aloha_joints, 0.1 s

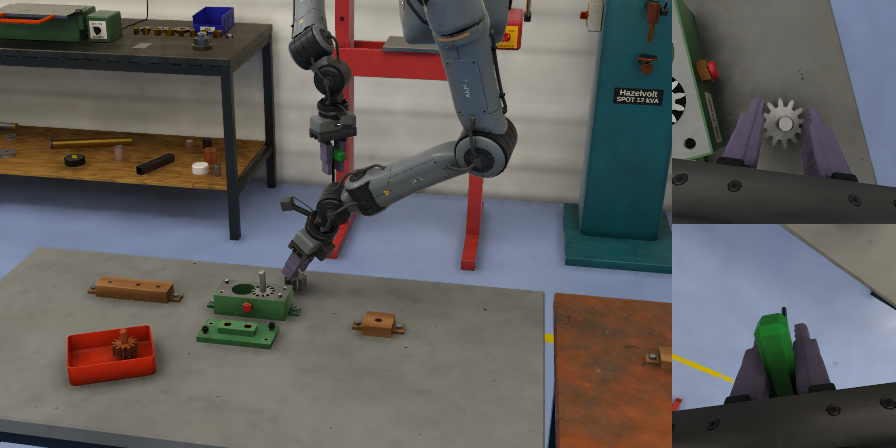R joints 73 44 -127 128 -55 -38 -136, 225 -208 221, 0 0 -100, 85 52 0, 22. L joints -22 -9 -26 81 10 -32 156, 304 -33 54, 44 -29 -85, -55 -84 0, 36. Torso joints 749. Base. Camera 165 1769 971, 3 -91 -41, -100 -3 0
[-0.390, -0.158, -0.451, 1.413, 0.176, -0.562, 2.717, 0.38, 1.282, 0.769, -2.211, 2.229, -0.961, -0.656, -2.373, 0.23, 0.749, 0.000, 0.000, 0.000]

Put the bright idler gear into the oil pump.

[-0.390, -0.158, -0.451, 1.413, 0.175, -0.561, 2.716, 0.00, 1.282, 0.770, -2.211, 2.230, -0.961, -0.656, -2.373, 0.00, 0.749, 0.000, 0.000, 0.000]
